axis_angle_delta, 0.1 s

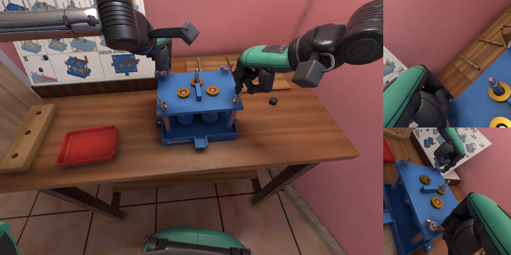R 463 -71 981, 10 15 -98, 61 78 18, 0, tips 21 44 80, 17 51 126, 6 43 75, -10 40 66, -22 39 59. L 536 124 981, 17 -1 -99, -98 5 -17, 0, tips 21 -44 80, 16 -52 126, 6 -43 75, -10 -40 66, -22 -39 60. Base. Head 6 46. Camera 142 9 1266, 58 8 -81, 11 -99 -2

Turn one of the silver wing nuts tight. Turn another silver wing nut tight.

right position: -0.1 -0.1 0.0; rotation: -0.98 0.13 0.14 0.1; thumb: 0.0 0.0 0.0; index: 0.0 -0.2 -0.1; middle: 0.0 0.0 0.0; ring: 0.0 0.0 0.0; little: 0.0 0.0 0.0
left position: -0.1 -0.1 0.0; rotation: -0.60 0.38 -0.70 0.1; thumb: 0.0 0.0 0.0; index: 0.0 0.0 0.0; middle: 0.0 -0.1 0.1; ring: 0.0 0.0 0.0; little: 0.0 0.0 0.0
